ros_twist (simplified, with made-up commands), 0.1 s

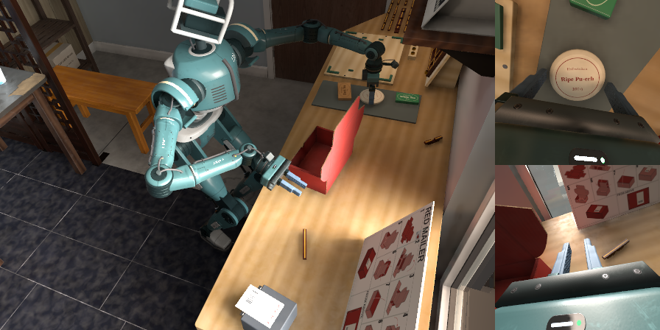R 564 -242 133, 95 -1 -30, -1 -100 1, 26. L 547 453 34, 6 2 -100, 33 -94 0, 110. Base. Camera 955 -978 1145, -43 53 -73, 83 54 -10

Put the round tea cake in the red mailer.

right_twist: {linear: {x: 0.000, y: 0.000, z: 0.000}, angular: {x: 0.00, y: 0.00, z: 0.00}}
right_gripper: {position: 0.026}
left_twist: {linear: {x: 0.000, y: 0.000, z: -0.010}, angular: {x: 0.00, y: 0.00, z: 0.00}}
left_gripper: {position: 0.110}
cmd_vel: {linear: {x: 0.000, y: 0.000}, angular: {z: 0.00}}
